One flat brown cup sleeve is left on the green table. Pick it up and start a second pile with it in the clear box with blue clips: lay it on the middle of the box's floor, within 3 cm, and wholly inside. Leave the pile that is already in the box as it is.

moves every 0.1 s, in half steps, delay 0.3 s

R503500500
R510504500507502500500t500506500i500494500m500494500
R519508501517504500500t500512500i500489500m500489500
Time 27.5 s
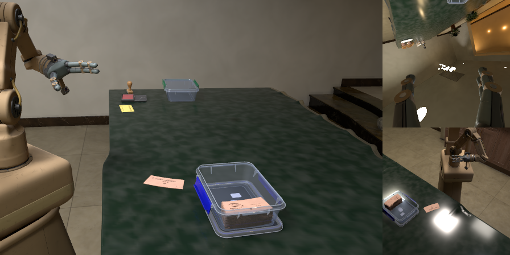C522 R425559480578507438561471574106t500437622i510562623m490562623e385521474

R529512501526504499500t500511500i500489500m500489500
R534516500533506499500t500510499i500490499m500490499
R536518502534506500500t500507499i500490499m500490499
R538518503537506500500t500506500i500489500m500489500
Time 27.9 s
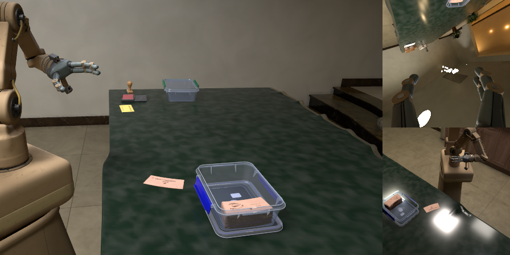C522 R427560480577513437562465570095t500445623i510554624m490554624e386521474

R539518501537506500500t500505500i500495500m500495500
R537518500536506502500t500506500i500495500m500495500
R534518500538506503500t500500501i500499500m500499500
R534518500538506503500t500506501i500490500m500490500
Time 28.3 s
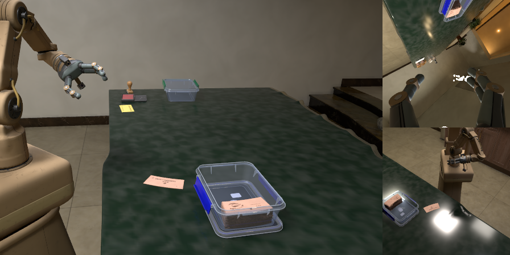C522 R435564481574529439566448554074t500454622i510542623m490542623e389519471

R534518500536506502500t500499500i500499500m500499500
R534518500536506502500t500504499
R534518500536506504500t500511499i500494500m500494500
R534520500536506504500t500502499i500501500m500501500
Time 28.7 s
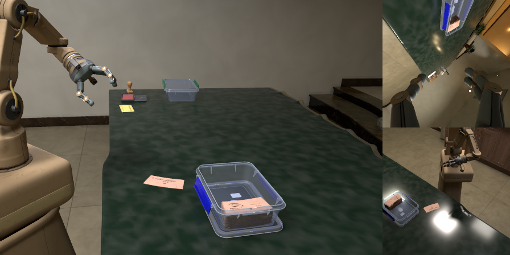C522 R442569481570547446569436534065t500458623i510537623m490537623e392517466

R533520499536506504500t500499500i500502500m500502500
R530518500537506507500
R530518500537506507500
R530520500535506506500
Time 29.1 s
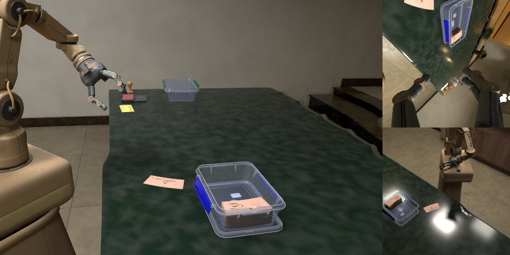C522 R450573481566563458572432511058t500463622i510535623m490535623e394516462

R530520500535508506500
R530520500535508506500
R530520500535508506500
R527522500537508507500
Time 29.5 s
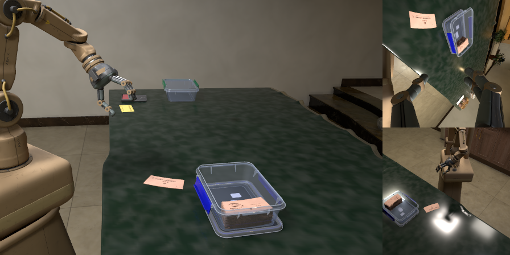C522 R456578482560576473576436489064t500460622i510539623m490539623e395515456

R527522500538508506500
R526524502536508504500
R525526503534508505500
R523526502534510505500
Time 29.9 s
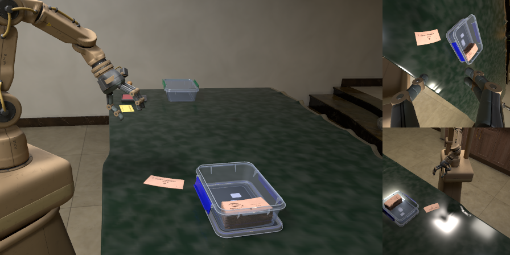C522 R461583482554584492578446467064t500460622i510539623m490539623e396514453

R525528503535512503500
R525530503536514502500
R524530505534516500500
R520534510533518499500
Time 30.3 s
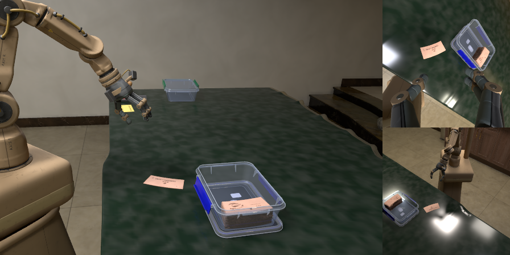C522 R467588483551585510576460449064t500460622i510539623m490539623e398514452

R519536511530520497500
R521536513528524493500
R518536516523528492500
R517536517518530493500
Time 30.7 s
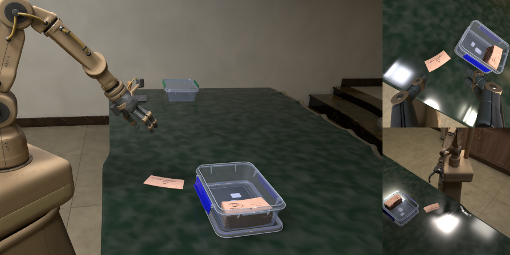C522 R471596485554581525568476431064t500460622i510539623m490539623e403516453

R516536519513534492500
R512536521510536493500
R512534521506536495500
R512530521505538494500
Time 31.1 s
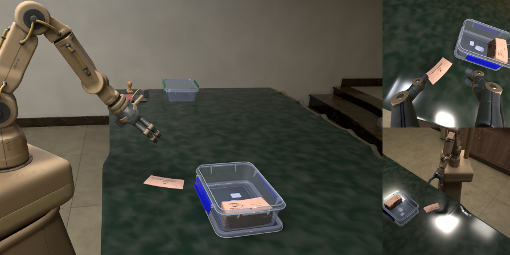C522 R475603488563573524550485415064t500460622i510539623m490539623e410519457

R507530520503538492500
R505530521502538494500
R505528521501538496500
R505526521502538494500
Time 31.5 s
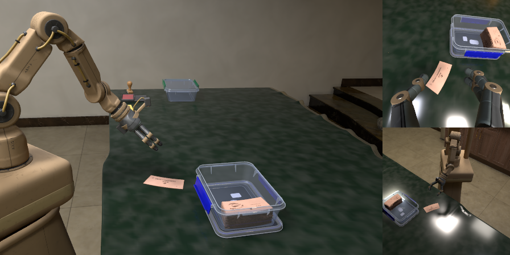C522 R478611493572569508524487404064t500460622i510539623m490539623e415525468

R504524518502534494500
R504522515501530496500
R502516511500522497500
R501510506500514500500
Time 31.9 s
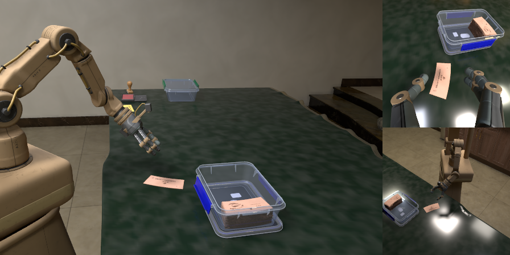C522 R478616497575566488495487401064t500460622i510539623m490539623e417534479

R502504501
R502502501
hold
hold
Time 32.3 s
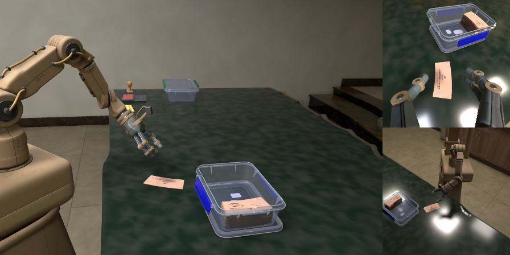C522 R478620499573564477481487403064t500460622i510539623m490539623e417541485

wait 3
R504500498501502498500
hold
R503500500500500500500
hold
hold
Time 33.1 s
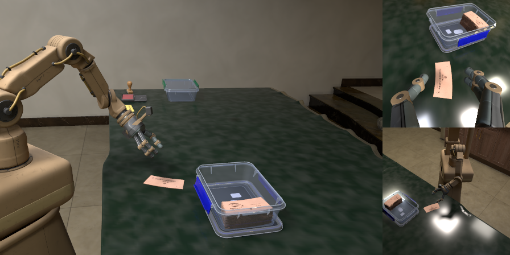C522 R478620499573564477480488403064t500460622i510539623m490539623e417542485

R501502498
R501510498e500510500
R501526498e500524500
R503540500e502538501
R503550500e503546502
R500546500e502544501
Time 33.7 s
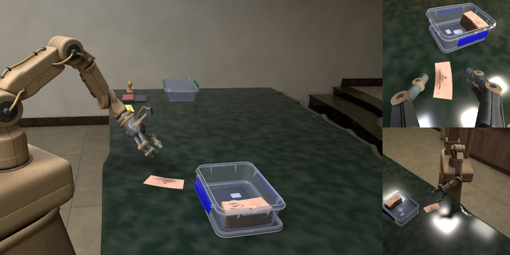C522 R479621499573564477480488403064t500460622i510539623m490539623e418542485

R500540500e500540500
R503538500e500538500
R503538500e500538500
R501536498e498536499
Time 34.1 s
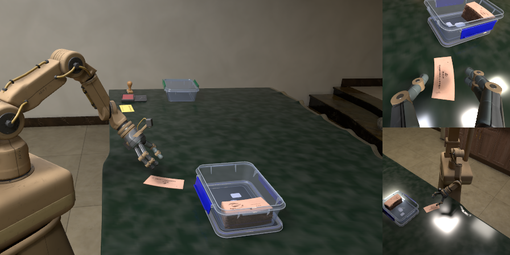C522 R479630499573564477480488403064t500460622i510539623m490539623e418552486

R501534498e498536499
R500526500e496530495
hold
hold
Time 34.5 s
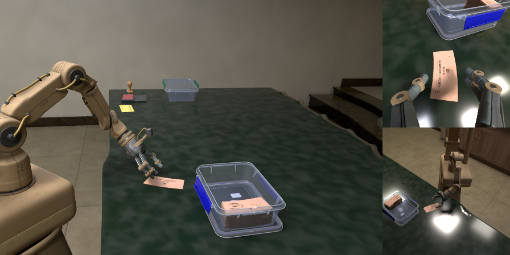C522 R479639499573564477480488403064t500460622i510539623m490539623e418560486

hold
R503502500
hold
R501502498
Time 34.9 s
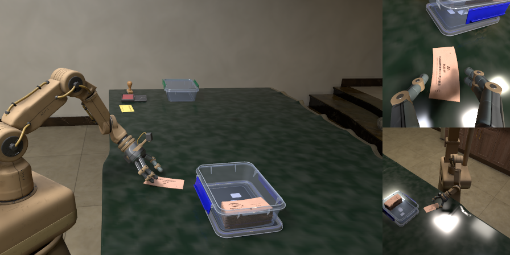C522 R478642499573564477480488403064t500460622i510539623m490539623e417564485

R503506500
R504510501
R504510501
R503510500
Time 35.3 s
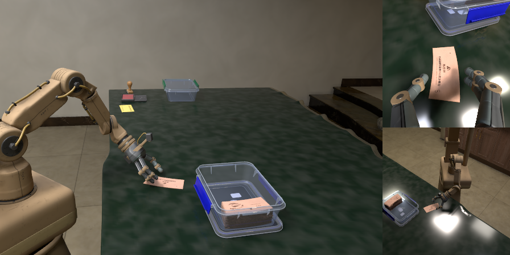C522 R479642499573564477480488403064t500460622i510539623m490539623e417564485

R503512500
R502512501
R500510500
R501512498
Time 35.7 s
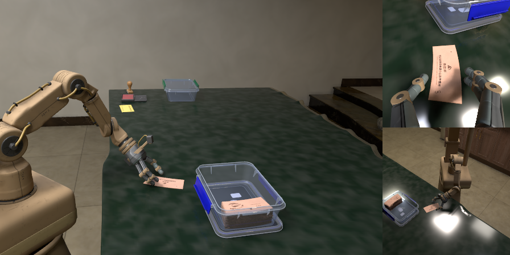C522 R479644499573564477480488403064t500460622i510539623m490539623e418566486

R501512498
R501512498498498503500
hold
hold
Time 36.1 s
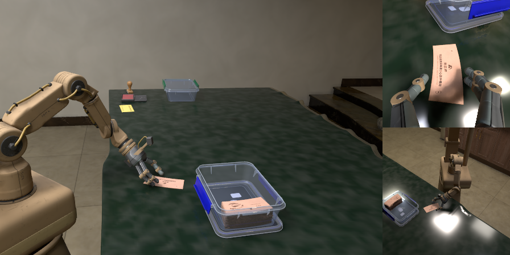C522 R479645499574564478480489403063t500461622i510539623m490539623e418567486

R501508498t500503500i500497500m500497500
R501508498495500504500t500509500i500491500m500491500
Rt500512500i500488500m500488500
R500508497t500512500i500489500m500489500
Rt500504500i500499500m500499500
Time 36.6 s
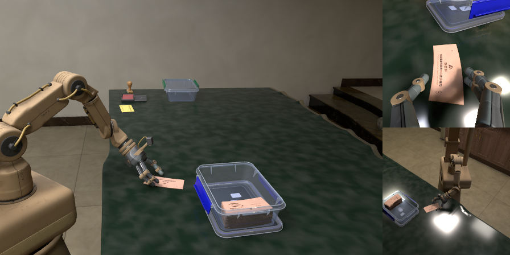C522 R479645499574564478481490402063t500461622i510538623m490538623e419567486

Rt500508499i500496499m500495499
Rt500510499i500494499m500492499
hold
hold
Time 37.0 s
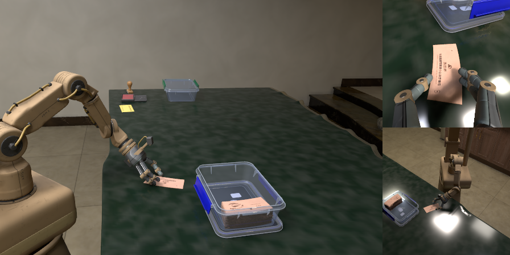C522 R479645499573564478481489403045t500469622i510528623m490529623e418567486

hold
hold
R502494494499498502500
R502476494502496501500
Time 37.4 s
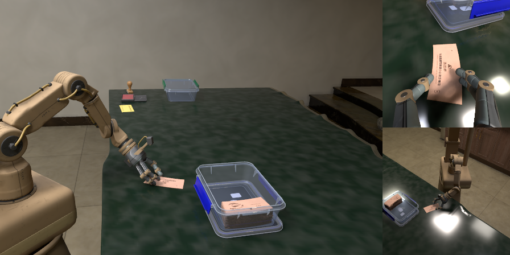C522 R479645499573564478481488403041t500471622i510522622m490529623e418567486

R506450495503492500500
R509430492504486498500
R518414486506482495500t500504499i500502500m500493499
R530406480509480494500t500502499i500503500m500495499
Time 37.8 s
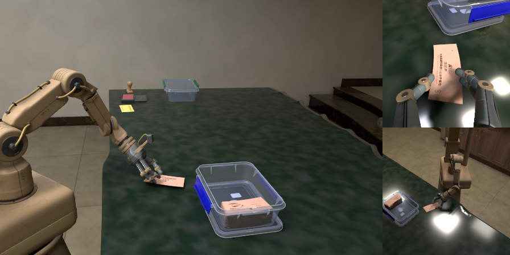C522 R479641499574565480483489402040t500472622i510522622m490530624e418564485

R549410471510478493500
R564422463510478490500t500503499i500501500m500494499
R576444457509478492500t500505499i500499500m500494499
R585464451508478493500m500493499
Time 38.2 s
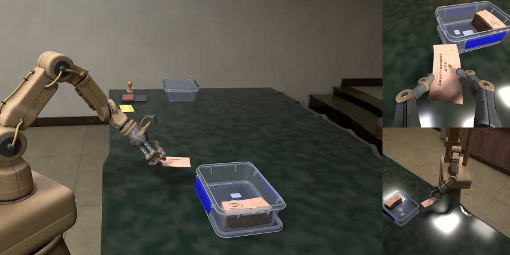C522 R484622496578563495497495400041t500471622i510524622m490530624e414551473

R588482451507478498500t500506499i500498500m500492499
R586498454505480504500t500507499i500498500
R587512452501482508500
R591522450499486512500
